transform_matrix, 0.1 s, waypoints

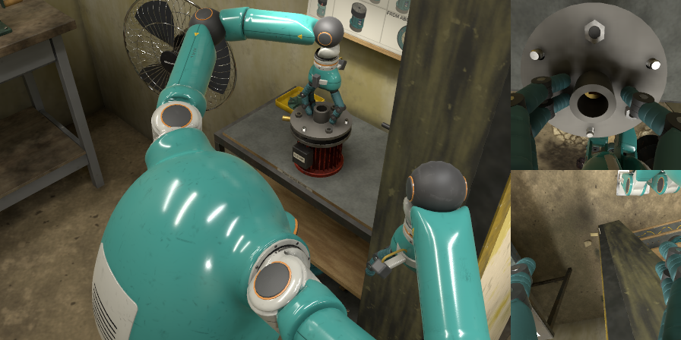R 182 -344 301, 0 0 -100, 0 100 0, 126, tips 0 -75 146, 12 74 147, -12 74 147. L 476 254 178, -1 1 -100, 24 -97 -1, 52, tips 0 35 145, 12 -34 147, -12 -34 146. Base. Camera -272 -660 1024, 38 64 -66, 85 -53 -3
right matrix: -1.000 -0.001 0.001 0.182 -0.001 1.000 0.000 -0.344 -0.001 0.000 -1.000 0.301; gripper: 0.126; thumb: 0.000 -0.075 0.146; index: 0.012 0.074 0.147; middle: -0.012 0.074 0.147
left matrix: 0.972 0.236 -0.006 0.476 0.236 -0.972 0.005 0.254 -0.005 -0.007 -1.000 0.178; gripper: 0.052; thumb: 0.000 0.035 0.145; index: 0.012 -0.034 0.147; middle: -0.012 -0.034 0.146
base: 0.000 0.000 0.000

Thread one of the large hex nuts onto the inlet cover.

left matrix: 0.972 0.235 -0.008 0.476 0.235 -0.972 0.004 0.254 -0.007 -0.006 -1.000 0.178; gripper: 0.053; thumb: 0.000 0.036 0.146; index: 0.012 -0.035 0.147
base: 0.000 0.001 0.000
